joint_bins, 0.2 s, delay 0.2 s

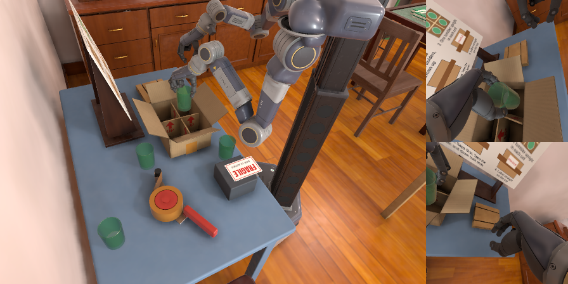R joints 62 46 -84 116 33 -79 26, 459 -166 193, 0 0 -100, 97 26 0, 18, tips 15 31 124, 24 64 126, 6 63 125, -10 40 66, -21 39 60. L joints 18 15 -47 116 2 -90 12, 431 60 178, 1 3 -100, -94 33 0, 57, tips 15 -10 125, 24 -83 126, 6 -82 125, -10 -42 56, -22 -42 51. Torso joints 628. Base. Camera 223 934 825, 6 -69 -72, -99 -15 7

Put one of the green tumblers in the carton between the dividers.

128 128 128 128 128 128 128 47 128 128 128 128 128 128 128 128 128 128 128 128 128 128 128 132 111 130 115 121 153 119 111 128 128 128 128 128 128 128 128 128 128 128 128 128 128 128 128 128 128 128
